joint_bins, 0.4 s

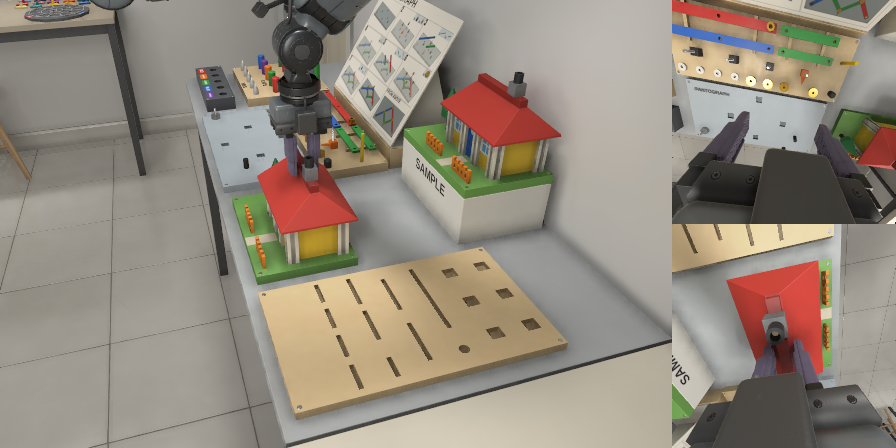R joints 60 15 -124 106 -56 -39 -92, 209 -72 142, 0 0 -100, -100 0 0, 27. L joints -22 -1 5 117 6 -94 -11, 300 280 196, 0 0 -100, 0 -100 0, 94. Torso joints 687. Base. Camera 2 -941 611, 24 80 -55, 95 -30 -1

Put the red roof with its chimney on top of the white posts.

150 127 134 162 101 135 166 74 128 128 128 128 128 128 128 255 129 128 128 128
